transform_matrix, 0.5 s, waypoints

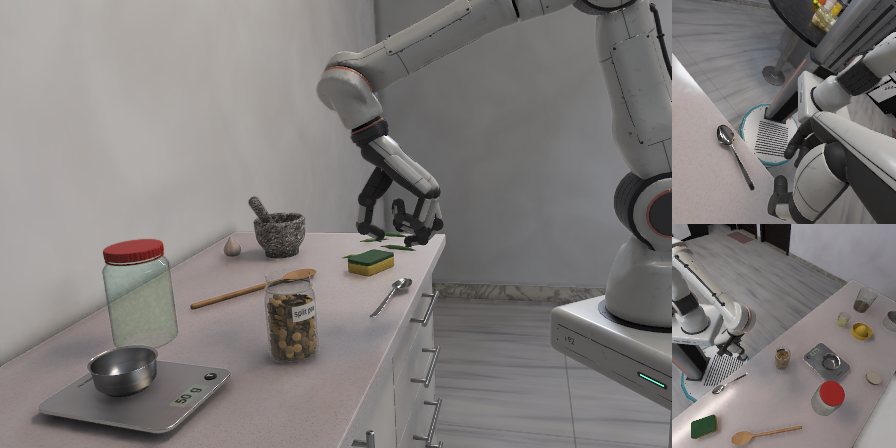R 396 -262 134, 24 -9 -97, -89 39 -25, 18, tips 24 39 155, 24 95 157, 9 61 105, -14 57 94, -30 55 85. Camera 882 684 430, -36 -90 -23, -92 39 -6
matrix: -0.399 -0.886 0.237 0.396 -0.917 0.388 -0.094 -0.262 -0.009 -0.254 -0.967 0.134; gripper: 0.018; thumb: 0.024 0.039 0.155; index: 0.024 0.095 0.157; middle: 0.009 0.061 0.105; ring: -0.014 0.057 0.094; little: -0.030 0.055 0.085

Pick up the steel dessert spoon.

matrix: -0.753 -0.658 0.025 0.386 -0.650 0.738 -0.182 -0.330 0.102 -0.153 -0.983 0.033; thumb: 0.024 0.039 0.154; middle: 0.009 0.062 0.105
